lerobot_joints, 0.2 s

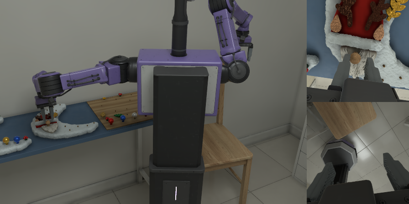R joints 160 -17 -29 108 47 -76 -14, 451 -348 344, 0 0 -100, 0 -100 0, 94. L joints 92 123 70 101 -70 -86 32, 219 647 90, 0 0 -100, 47 -88 0, 30. Torso joints 762. Base. Camera -1256 80 927, 89 2 -45, 2 -100 1
{"right_j1.pos": 160.4, "right_j2.pos": -16.5, "right_j3.pos": -28.5, "right_j4.pos": 108.0, "right_j5.pos": 47.3, "right_j6.pos": -75.6, "right_j7.pos": -14.4, "right_grip.pos": 100, "left_j1.pos": 91.7, "left_j2.pos": 123.5, "left_j3.pos": 70.3, "left_j4.pos": 101.2, "left_j5.pos": -69.9, "left_j6.pos": -85.5, "left_j7.pos": 31.7, "left_grip.pos": 32, "t1.pos": 762.2, "forward.pos": 0.0, "left.pos": 0.0, "turn_left.pos": 0.0}

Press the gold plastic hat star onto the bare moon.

{"right_j1.pos": 160.3, "right_j2.pos": -16.5, "right_j3.pos": -28.5, "right_j4.pos": 107.7, "right_j5.pos": 47.3, "right_j6.pos": -75.7, "right_j7.pos": -14.2, "right_grip.pos": 100, "left_j1.pos": 92.2, "left_j2.pos": 117.5, "left_j3.pos": 73.3, "left_j4.pos": 105.0, "left_j5.pos": -69.4, "left_j6.pos": -88.6, "left_j7.pos": 40.6, "left_grip.pos": 32, "t1.pos": 761.8, "forward.pos": 0.0, "left.pos": 0.0, "turn_left.pos": 0.0}
